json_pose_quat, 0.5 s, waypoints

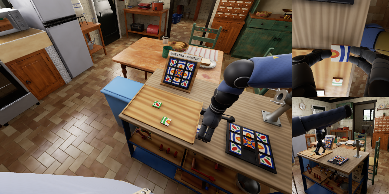R 549 -81 67, -2 1 -100, -100 -1 2, 48, tips 0 -35 162, 15 35 164, -15 35 164. Base. Camera 129 33 646, 62 33 -71, 46 -89 0
{"arm": {"position": [0.549, -0.081, 0.067], "rotation": [0.004, 0.711, -0.703, -0.008], "gripper": 0.048, "thumb": [0.000, -0.035, 0.162], "index": [0.015, 0.035, 0.164], "middle": [-0.015, 0.035, 0.164]}, "base": [0.000, 0.000, 0.000]}

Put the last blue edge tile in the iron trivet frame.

{"arm": {"position": [0.548, -0.286, 0.054], "rotation": [0.008, 0.711, -0.703, -0.006], "gripper": 0.033, "thumb": [0.000, -0.030, 0.159], "index": [0.015, 0.031, 0.163], "middle": [-0.015, 0.031, 0.163]}}
